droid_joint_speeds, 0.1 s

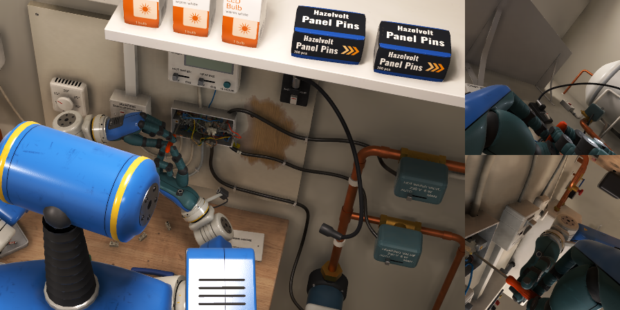R joints 19 4 -6 69 148 -71 80, 594 -77 304, 22 7 97, 17 98 -10, 0, tips 15 37 124, 16 56 126, 6 43 65. L joints 47 15 -22 59 132 -67 -92, 617 -76 311, 2 -91 -41, 7 41 -91, 0, tips 17 -38 124, 17 -56 125, 6 -45 62. Torso joints 753. Camera -590 -215 1515, 70 0 -71, 6 -100 6

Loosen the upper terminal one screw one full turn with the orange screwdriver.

[0.03, 0.00, 0.01, -0.05, 0.00, -0.02, -0.01, 1.00, 0.000, 0.000, 0.000, 0.000, 0.000, 0.000, 0.000, 0.011, -0.005, -0.04, 0.01, 0.00, 0.08, -0.01, 0.03, 0.03, 1.00, -0.001, 0.166, 0.085, -0.033, -0.169, 0.100, 0.000, 0.000, 0.000, 0.000]
